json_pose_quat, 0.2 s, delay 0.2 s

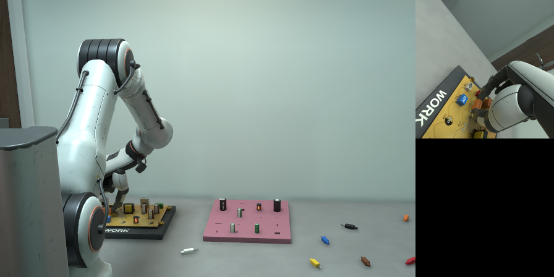R 710 156 64, 25 12 -96, -6 99 11, 6, tips 31 46 177, 31 90 179, 8 57 91, -14 53 83, -30 54 77. Base. Camera -658 -344 593, 96 14 -23, 13 -99 -3
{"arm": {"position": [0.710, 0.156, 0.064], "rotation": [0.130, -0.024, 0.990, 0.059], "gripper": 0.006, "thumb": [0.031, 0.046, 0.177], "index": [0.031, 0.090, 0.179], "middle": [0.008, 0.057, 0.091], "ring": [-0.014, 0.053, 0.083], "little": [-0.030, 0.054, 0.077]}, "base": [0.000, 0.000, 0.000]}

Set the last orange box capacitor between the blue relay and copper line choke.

{"arm": {"position": [0.711, 0.155, 0.060], "rotation": [0.132, -0.029, 0.989, 0.056], "gripper": 0.000, "thumb": [0.031, 0.050, 0.176], "index": [0.031, 0.088, 0.178], "middle": [0.008, 0.058, 0.091], "ring": [-0.014, 0.054, 0.083], "little": [-0.029, 0.053, 0.078]}}
